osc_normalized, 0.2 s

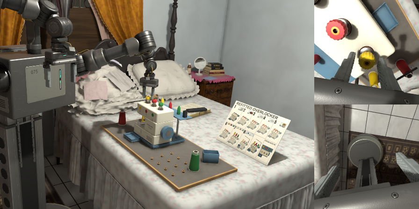R 371 -110 1222, 0 0 -100, 0 -100 0, 110. L 257 663 974, 0 0 -100, -97 -26 0, 43. Base. Camera 1323 -886 1529, -51 80 -30, 83 56 7

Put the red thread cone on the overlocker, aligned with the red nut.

[0.000, 0.000, 0.000, 0.000, 0.000, 0.000, -1.00, -0.006, -0.001, 0.037, 0.000, 0.000, 0.000, 0.21, 0.000, 0.000, 0.000]
